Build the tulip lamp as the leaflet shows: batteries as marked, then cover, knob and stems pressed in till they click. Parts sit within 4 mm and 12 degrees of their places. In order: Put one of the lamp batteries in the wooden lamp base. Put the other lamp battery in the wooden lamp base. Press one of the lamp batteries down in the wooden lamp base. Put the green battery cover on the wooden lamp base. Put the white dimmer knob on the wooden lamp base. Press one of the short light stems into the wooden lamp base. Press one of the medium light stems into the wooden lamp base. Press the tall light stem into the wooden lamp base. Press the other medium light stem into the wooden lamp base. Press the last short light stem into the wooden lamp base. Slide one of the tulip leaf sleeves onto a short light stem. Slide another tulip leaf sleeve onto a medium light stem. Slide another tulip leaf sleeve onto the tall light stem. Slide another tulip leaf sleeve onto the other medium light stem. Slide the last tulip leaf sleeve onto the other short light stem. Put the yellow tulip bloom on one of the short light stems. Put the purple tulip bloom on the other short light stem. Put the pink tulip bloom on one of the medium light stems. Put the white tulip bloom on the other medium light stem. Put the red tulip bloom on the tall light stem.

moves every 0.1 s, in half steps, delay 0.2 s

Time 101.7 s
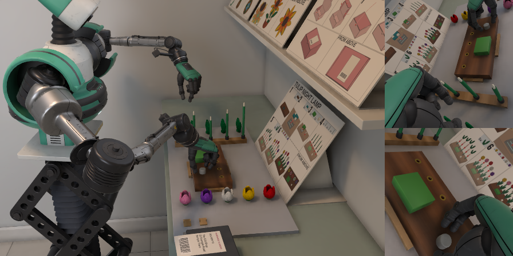C524 R510663546499600506582498557041t516519625i525573625m506576626r490542560l478540554e457607451 L497633630493600493432500573012t515472624i515434625m506456574r490460566l478461560e407585682

Rr500500502
hold
R500496498r500500501 L500502500500498500500
R501480492 L496512496494490503500
R504460480498496500500e500472484 L491526489487478507500e482514496
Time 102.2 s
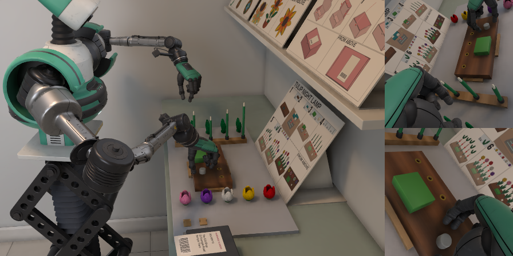C524 R510663545499600506582498557047t515516625i524577625m506578626r490540565l479539559e457607451 L497633630493600493432500573012t515472624i515434625m506456574r490460566l478461560e407585682

R511452453498492500500e487458465 L484542482479464512500
R519454424496486500500e471452451 L480554478473452513500
R524458402496484500500e457452446 L476562474466446517500
R524456398496482498500e453452449 L478562474466444515500
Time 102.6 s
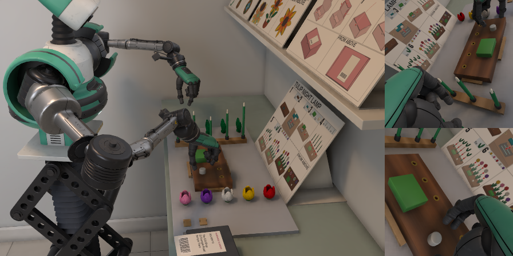C524 R511657541499600505581498559047t515516625i524577625m506578626r490540566l479539559e456602448 L495637628490598484422502563012t515472624i515434625m506456574r490460566l478461560e404588681

R524458398498484500500 L478562474468446515500e470488495
R524456400496484500500 L478556478471450513500e484472498
R525458404496484500500 L484542482477462512500e496468504
R522464414496484500500 L489528489485476507500e498484502
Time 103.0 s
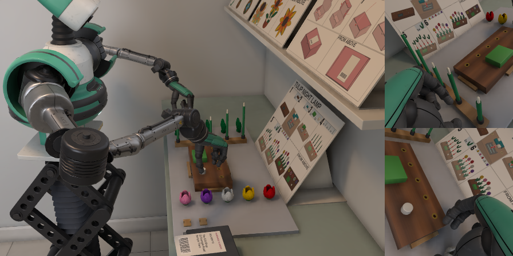C524 R516648521500600502574499568047t515516625i524577625m506578626r490540566l479539559e447593437 L491650621490591459404503529012t515472624i515434625m506456574r490460566l478461560e396589680

R517472431498488500500 L495512493494488503500e502494500
R510480455498492500500 L498504498
R504490476
hold
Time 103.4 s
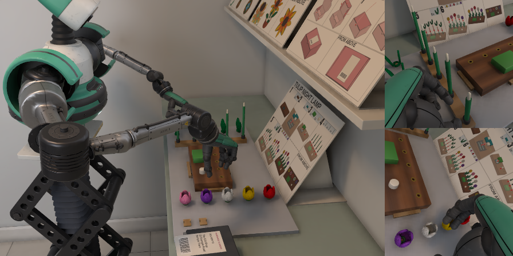C524 R520641504500600500566500575047t515516625i524577625m506578626r490540566l479539559e440588433 L488656618494584447400499510012t515472624i515434625m506456574r490460566l478461560e396584680

hold
hold
L499512492e516494504
L498526484e529486509
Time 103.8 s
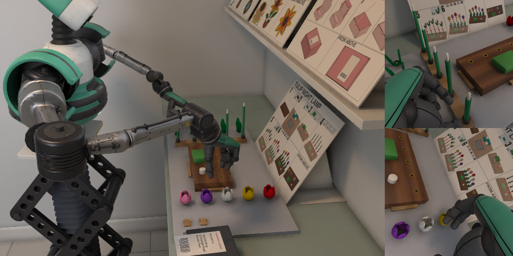C524 R521640501500600499565500576047t515516625i524577625m506578626r490540566l479539559e439588432 L488656618494585447400499509012t515472624i515434625m506456574r490460566l478461560e396584680

L498534480e537488508
L498534480500500498500e537492508
L498530482e534494505
R500498500 L498524484
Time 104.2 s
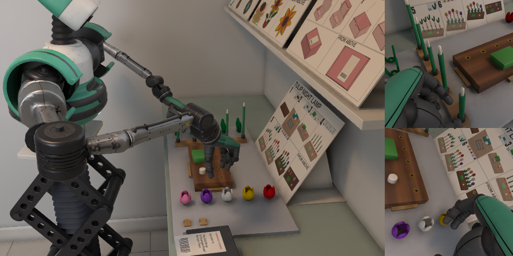C524 R521640501500600499565500576047t515516625i524577625m506578626r490540566l479539559e439588432 L488661615494584447400499509012t515472624i515434625m506456574r490460566l478461560e401582681

L499512492
hold
L500500500
hold
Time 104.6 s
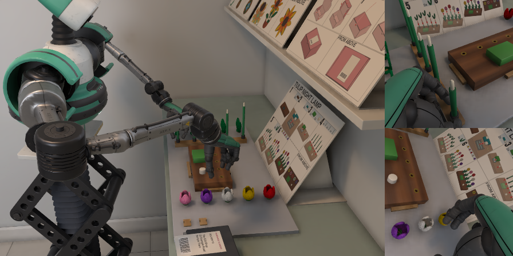C524 R521639501500600499565500576047t515516625i524577625m506578626r490540566l479539559e439588432 L488665613495585447400500509012t515472624i515434625m506456574r490460566l478461560e406582682

hold
hold
Lt500495500i500504500
hold
Li500504500
